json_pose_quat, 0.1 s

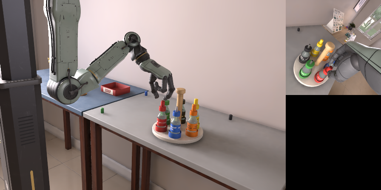R 446 -78 182, 8 -5 -100, 46 -88 8, 25, tips 19 34 149, 30 78 150, 8 78 150, -13 49 79. Base. Camera -277 -937 561, 56 77 -32, 82 -58 4
{"arm": {"position": [0.446, -0.078, 0.182], "rotation": [0.032, 0.969, 0.241, 0.034], "gripper": 0.025, "thumb": [0.019, 0.034, 0.149], "index": [0.030, 0.078, 0.150], "middle": [0.008, 0.078, 0.150], "ring": [-0.013, 0.049, 0.079]}, "base": [0.000, 0.000, 0.000]}

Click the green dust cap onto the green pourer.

{"arm": {"position": [0.435, -0.043, 0.189], "rotation": [0.020, 0.956, 0.291, 0.024]}}
